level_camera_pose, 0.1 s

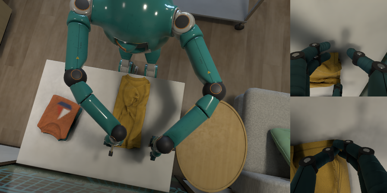R -187 1128 -15, -28 94 -20, -95 -24 20, 0, tips 0 -6 145, 12 -2 143, -12 5 148. L 31 1093 -39, -18 98 -10, -17 -13 -98, 30, tips 0 24 145, 12 -23 146, -12 -23 147. Base. Camera 1179, -1 98 21, 100 1 0
R453782246472594480405476520000t500500500i500500500m500500500 L508773240482598490483487402030t500500500i500500500m500500500 B500500500

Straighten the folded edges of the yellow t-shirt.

R454783246469593480406473521000t500530479i500484490m500473483
